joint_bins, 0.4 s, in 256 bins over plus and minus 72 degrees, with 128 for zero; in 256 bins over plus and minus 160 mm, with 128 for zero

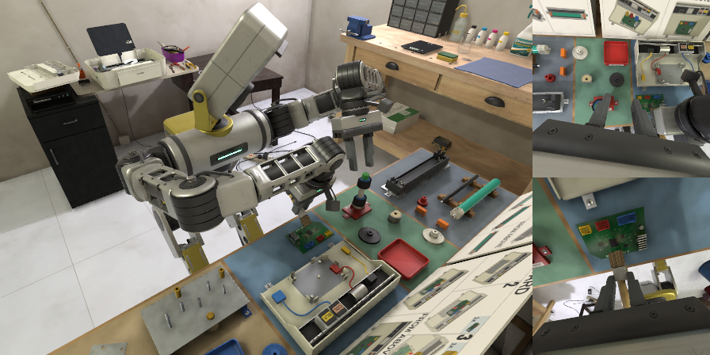R joints 109 0 -91 86 -55 91 88, 309 86 913, -29 0 -96, -3 -100 1, 21. L joints 123 62 -79 123 -76 96 50, 377 211 1038, 45 -12 -88, -26 -97 0, 36. Torso joints 255. Base. Camera 741 -373 1503, -61 49 -62, 61 79 1

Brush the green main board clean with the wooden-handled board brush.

125 120 125 120 125 126 127 0 128 128 128 128 128 128 128 83 128 128 128 128
